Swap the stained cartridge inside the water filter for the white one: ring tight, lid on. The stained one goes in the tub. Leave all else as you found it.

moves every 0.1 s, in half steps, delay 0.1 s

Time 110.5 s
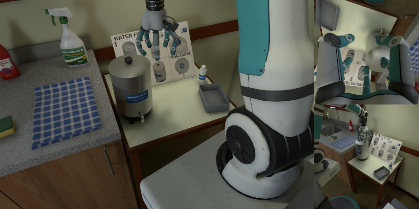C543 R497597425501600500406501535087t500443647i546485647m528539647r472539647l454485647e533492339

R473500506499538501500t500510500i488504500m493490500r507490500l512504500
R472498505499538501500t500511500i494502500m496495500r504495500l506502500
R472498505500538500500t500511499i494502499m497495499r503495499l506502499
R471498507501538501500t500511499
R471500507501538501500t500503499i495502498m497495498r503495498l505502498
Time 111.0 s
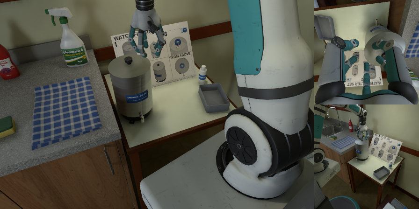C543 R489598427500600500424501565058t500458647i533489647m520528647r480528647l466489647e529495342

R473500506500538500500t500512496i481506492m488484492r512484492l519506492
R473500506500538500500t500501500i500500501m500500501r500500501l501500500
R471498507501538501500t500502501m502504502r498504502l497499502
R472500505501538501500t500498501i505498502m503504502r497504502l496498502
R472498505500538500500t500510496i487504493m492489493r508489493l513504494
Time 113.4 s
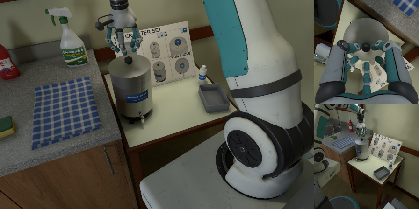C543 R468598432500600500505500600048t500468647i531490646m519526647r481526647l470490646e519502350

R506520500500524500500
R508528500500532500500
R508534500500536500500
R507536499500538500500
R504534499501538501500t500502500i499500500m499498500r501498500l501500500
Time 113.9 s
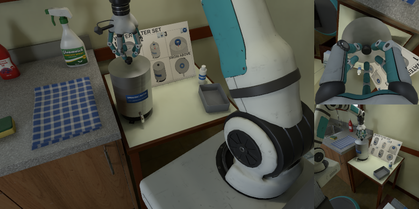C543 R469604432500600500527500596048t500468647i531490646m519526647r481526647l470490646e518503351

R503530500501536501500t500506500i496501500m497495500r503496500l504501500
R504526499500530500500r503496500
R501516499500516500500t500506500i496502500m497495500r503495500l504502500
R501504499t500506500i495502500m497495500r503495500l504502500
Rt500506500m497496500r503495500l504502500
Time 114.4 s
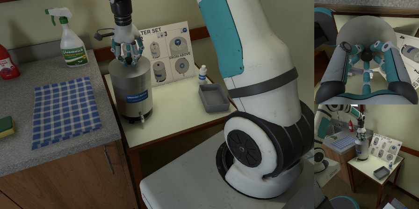C543 R469612432500600500553500585037t500474647i527491646m516522647r484522647l473491646e517505353

Rt500501500i495501500m496496500r504495500l505501500
Ri495501500m498497499r504495499l505501500
Ri495501500m499499499r501499499l505501500
Rt500500499i499500500l505502500
Rt500509496i491504495m493491495r507491495l509503495
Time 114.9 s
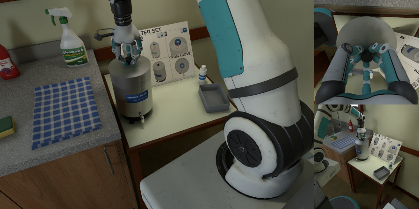C543 R469612432500600500552500585030t500476647i522492647m514518647r487518647l479493647e517505353

R501496499500502500500t500520489i475509483m483477483r517477483l524508483
R501484499500504500500t500528482i464512471m476468471r523468471l535511471
R499468496500508500500t500527483i465512473m477469472r523470472l534511473
R482456478500518500500t500528482i463512471m477468470r524469470l535512472
R461456458500526500500m477467469r524469469l535512471
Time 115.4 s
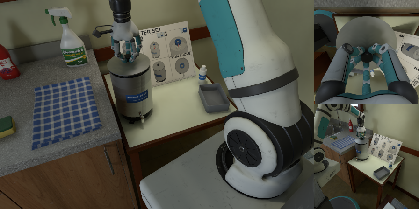C543 R469608431500600500557500582025t500479646i520493646m512517646r488516646l481494646e518504352

R440470438500528500500t500529480i461512468m475466466r525467466l537512468
R429488429500528500500
R425496428500528500500
R425498428500528500500r526467466
R426498427500528503500
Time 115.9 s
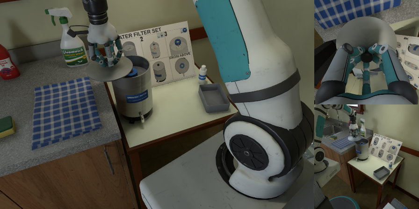C543 R451603415501600500576499565025t500480646i520493646m512517646r488515646l481494646e514501344

R426498427500528503500
R428496428499528501500
R426498427500528500500
R426500427500528500500
R429508429499528501500
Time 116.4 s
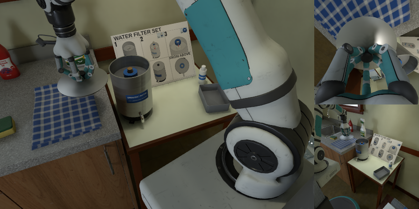C543 R430604395501600501590499543025t500480646i520493646m512517646r488515646l481494645e506501338

R443534444499532501500
R459564459499534501500
R480584478501530501500m476465465r526467465l537512469
R495590491501526501500
R503574497500520503500
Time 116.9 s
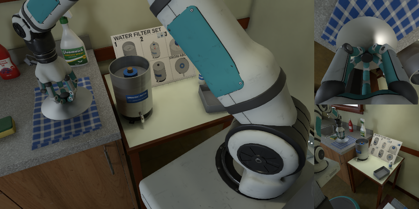C543 R418619384501600500599499516025t500480646i520493646m512517646r488515646l481494646e496507336

R506552500499514501500t500527482i464511472m477467469r525469469l534512473
R506532500t500524485i468510477m479471474r523472474l530510478
R503520500t500522488i471509481m481473478r521475478l527509482
R501508499t500520489i473508483m482475480r520477480l524508484
R503500500501500501500t500519490i475507485m483476482r519478482l523508486
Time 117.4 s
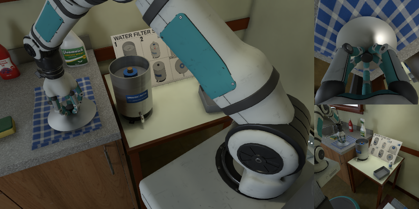C543 R418630384500600500600500508025t500479646i520493646m512517646r488516646l481494646e492512339

Rt500518490i477507486m484478483r518480483l521508487
Rt500517491i478507487m485479485r517481485l519507489
R503500500t500513493i484505491m489484489r513486489l514505492
Rt500504498i494502498m496494497r505495497l505502498
R504498499t500499500i500500501m500500501r500500501l500500499
Ri501500500m500501500r500501500l499500500
R501498499m500500499r500501499
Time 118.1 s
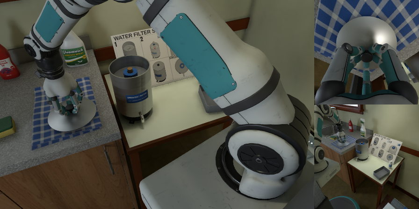C543 R418630384500600500600500508027t500477647i522492647m513517647r487516647l480493646e492512339

Rt500500499i500500499m500500499r500501499
Rt500498499i502499499m502502499r499502499l498500499
Rt500493500i506498500m505506500r495507500l493498500
Rt500491500i509497499m507509499r494509500l489497500
Rt500494500i506498500m504506500r495507500l492497500
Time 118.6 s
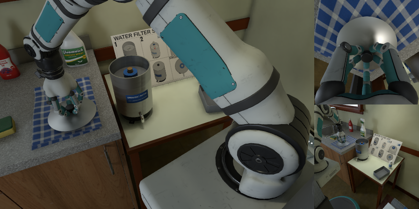C543 R418630384500600500600500508034t500474646i524492646m515520646r486519646l477493646e492512339

R503490500t500499500i502500500m501502500r499502500l497499500
R503476500t500498501i503500501m501502501r499502501l497499501
R504452499500504500500t500494501i505499501m503504501r497505501l495498501
R504424499500514500500t500491500i509497500m505507500r495508500l491497500
R510410507500524500500t500490500i510497500m506508500r494509500l490497500
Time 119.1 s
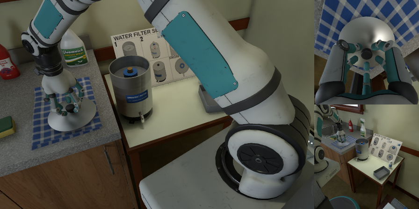C543 R418626384500600500600500507050t500467647i532490647m520527647r481527647l468490647e493510338

R523416519500530500500
R543440537500532500500
R562468555500532500500
R575488566499532499500
R578496572500530500500
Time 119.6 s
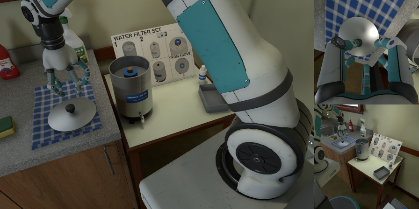C543 R426608391500600500598500481070t500457647i541487647m525535647r475535647l459487647e502503337

R580500571500530500500
R578498569500530500500
R578496569500530500500
R578498569501530499500
R580498571501530499500
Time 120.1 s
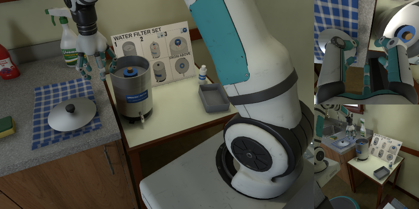C543 R446608410499600500589501454071t500457647i542487647m526535647r475535647l459487647e510502343

R577498571500528500500
R574504568500530500500
R570516563501532499500
R554526546501526499500
R529528522500518500500
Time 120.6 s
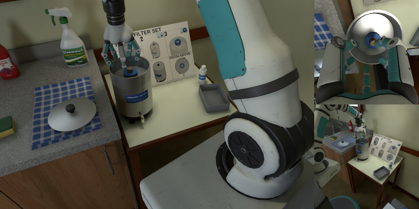C543 R466610429500600500572500431071t500457647i542487647m526535647r475535647l459487647e517504351

R511524506500510500500
hold
hold
hold
R501498499
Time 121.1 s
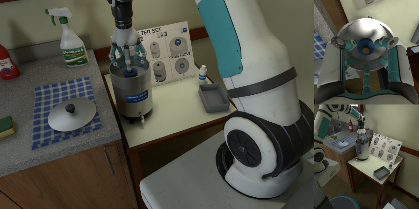C543 R470614432500600500566500425071t500457647i542487647m526535647r475535647l459487647e517506354

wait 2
R501498499
hold
R501498499500502500500
hold
R501500499
R501512499
R501528499
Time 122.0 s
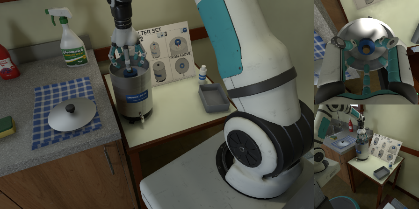C543 R469615432500600500565500424071t500457647i542487647m526535647r475535647l459487647e517506354

R501542499
R501546499501498501500t500502500i498500500m499499500r501498500l502501500
R501540499t500506500i495501500m497496500r503495500l505502500
R501532499
R501516499t500506500i495502500m497496500r503496500l505501500
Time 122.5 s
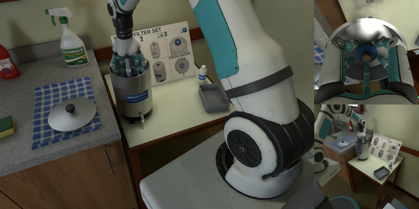C543 R469625432500600500566500425067t500459647i540487647m525534647r476534647l460487647e515509357

Rt500506500i495502500m497496500r503496500l505501500
Rt500506500i495502500m497496500r503496500l505501500
Rt500501500i495502500m497496500r503496500l505502500
Ri499500500m499500500r501498500l505502500
Rt500508497i491503497m495493497r505493497l507503497
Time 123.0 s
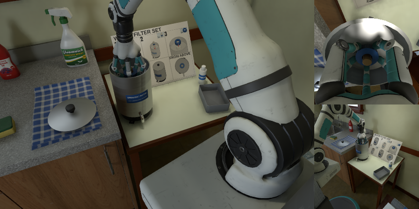C543 R469627432500600500566501425055t500465647i534489647m521529647r479529647l467489647e514510358

Rt500521491i475508488m484479488r515479488l524508488
Rt500532483i461513475m476467476r524468476l537512476
Rt500534480i457514470m474464471r526464471l541513472
Rt500533481i458513472r525465472
R504496499500498500500m475464472l540512473
R503496500500484500500
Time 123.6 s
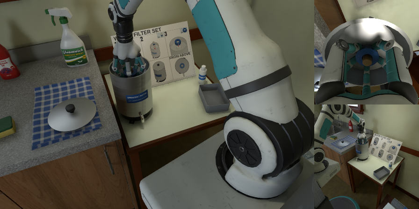C543 R469627432500600500566500425051t500467646i533490646m520528646r481527646l470491646e514510358

R503496500500464500500
R503496500500434500500
R503496500500408500500i458509473m478463473r529468472l539515473
R501496499500394500500
R503496500500392500500i458508473m480462473l539517473
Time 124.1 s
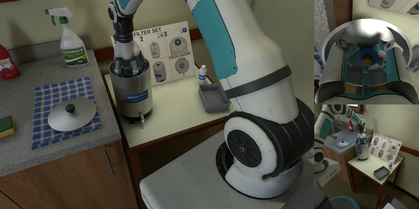C543 R469627432500600500595500470050t500468646i532492646m518529646r479526646l470489646e514510358

R503496500500392500500
R501496501500394500500
R501496501501394501500
R501496501501394501500t500532482l539514473
R501496501501394499500
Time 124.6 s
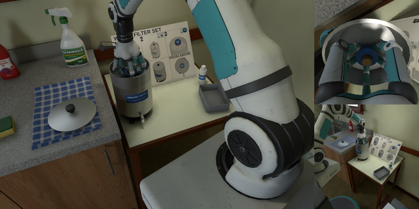C543 R469627432500600500578500563050t500468646i532491646m519528646r480526646l469490646e514510358

R500496503501392499500
R500496503500392500500
R499496501501394501500
R499496501501394501500
R499496501500394500500i458509473r528467472
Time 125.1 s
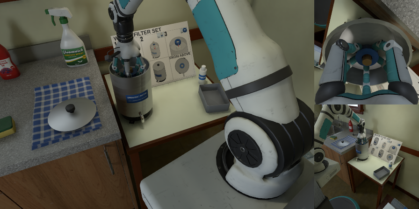C543 R469627432500600500491500600050t500467646i532491646m519528646r480526646l469490646e514510358

R499496501500394500500
R499496501501394501500
R499496499501394501500
R499496499501394501500
R499496499500394500500
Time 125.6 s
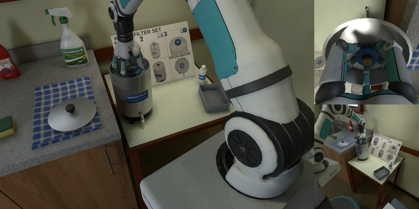C543 R469627432500600500412500548050t500467646i532490646m520528646r481526646l470490646e514510358

R499496499500394500500
R499496499500392500500i457509472m478463472r527467472
R500496497501392501500
R500496497501394501500
R500496497500394500500i458513472m475465473l540510473
